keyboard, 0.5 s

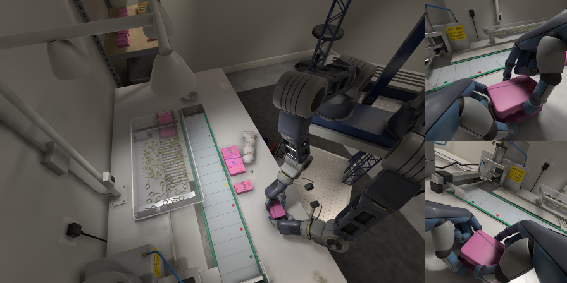R 213 798 275, 12 89 -44, -97 0 -26, 32, tips 13 8 104, 13 68 106, 5 37 52, -9 37 47. L 224 829 246, -17 76 63, 96 0 26, 29, tips 14 -11 105, 14 -68 105, 5 -38 53, -8 -36 47. Camera 839, -4 79 61, 100 5 0

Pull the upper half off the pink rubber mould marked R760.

R> a20 f1 w75 x15 L> x15
